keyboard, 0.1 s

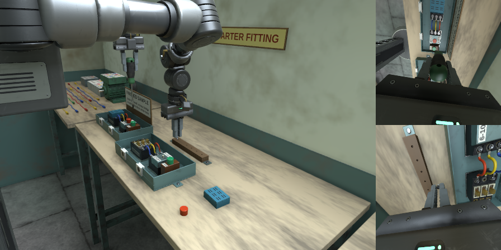R -32 375 865, 1 100 1, -81 1 -59, 8. L -230 161 1031, 1 100 1, 87 -1 49, 34. Camera 1272, 1 36 93, 100 -2 0

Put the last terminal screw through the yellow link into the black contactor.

R> a21 r9 s12 x8 L> x33
